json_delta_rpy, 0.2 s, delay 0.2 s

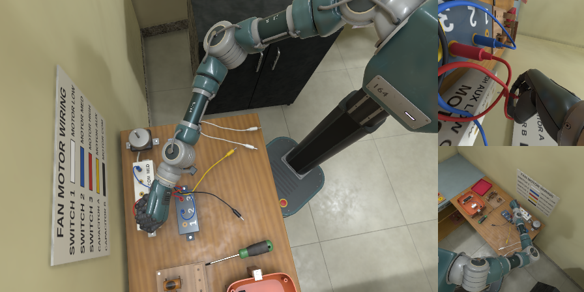R 690 -186 103, 85 -25 -46, 34 93 12, 1, tips 18 34 107, 19 56 108, 6 45 63, -10 43 56, -22 42 51. Base. Camera 578 -34 865, -25 -22 -94, -77 64 6

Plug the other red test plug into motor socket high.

{"arm": {"position": {"x": -0.1, "y": -0.1, "z": -4.2}}}
